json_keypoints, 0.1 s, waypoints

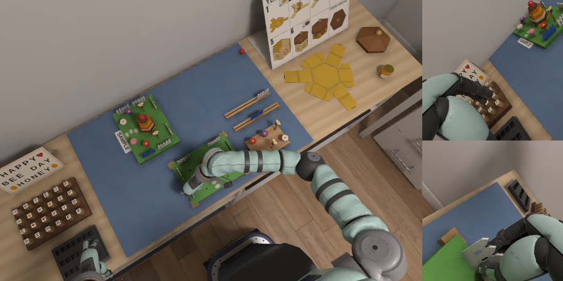R 484 56 47, 7 10 -99, -6 99 10, 0, tips 12 34 104, 19 45 105, 4 44 105. L 419 353 251, 0 0 -100, -100 0 0, 81, tips 13 10 103, 18 -89 104, 3 -89 105. Base. Camera 304 80 1098, 27 -17 -95, -52 -85 0
{"right": {"points": [475.8, 43.6, 166.4, 484.9, 46.0, 46.3, 483.7, 65.9, 48.3], "thumb": [12.0, 33.9, 104.0], "index": [18.8, 45.0, 104.9], "middle": [4.5, 44.3, 105.4]}, "left": {"points": [418.8, 353.6, 370.8, 368.3, 353.2, 250.9, 468.9, 353.5, 250.7], "thumb": [12.7, 10.3, 103.3], "index": [17.8, -89.0, 104.3], "middle": [3.4, -89.5, 105.3]}, "base": [0.0, 0.0, 0.000]}

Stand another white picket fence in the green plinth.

{"right": {"points": [483.2, 44.0, 164.0, 486.0, 46.4, 43.7, 484.9, 66.3, 45.7], "thumb": [12.8, 46.2, 99.0], "index": [17.8, 38.4, 102.3], "middle": [4.7, 38.2, 101.4]}, "left": {"points": [418.5, 353.0, 371.1, 367.9, 353.2, 251.2, 468.5, 353.0, 251.0]}, "base": [-0.8, -0.8, 0.000]}
